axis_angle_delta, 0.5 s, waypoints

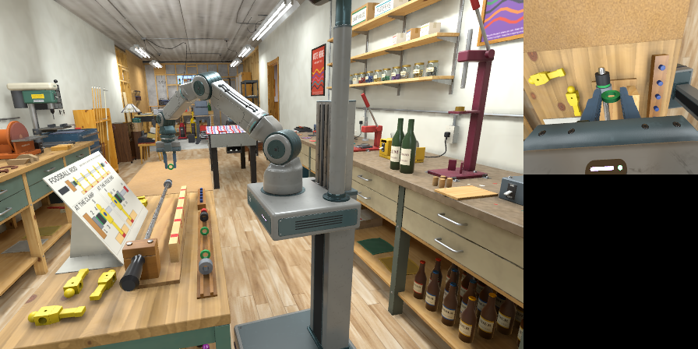R 467 -481 152, 1 1 -100, -100 7 -1, 29. Base. Camera 408 988 457, -25 -93 -25, -96 27 -3

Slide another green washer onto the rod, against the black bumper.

position: 1.8 -4.7 -6.0; rotation: -0.87 0.49 0.02 0.6; gripper: 0.0
base: 0.0 0.0 0.0
